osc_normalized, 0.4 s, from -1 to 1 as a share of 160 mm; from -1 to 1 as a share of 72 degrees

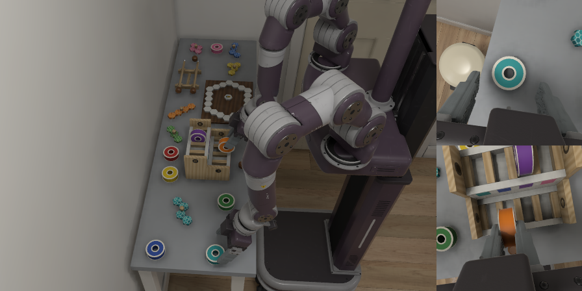R 366 2 121, 45 0 -89, -1 -100 0, 20. L 372 348 65, 43 3 -90, 9 -100 1, 78. Base. Camera 351 891 1106, 4 -66 -75, -100 -6 0

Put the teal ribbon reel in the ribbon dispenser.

[0.128, 0.004, -0.223, 0.000, 0.000, 0.000, 1.00, 0.120, 0.015, -0.241, 0.003, 0.004, 0.006, 0.20, 0.000, 0.000, 0.000]
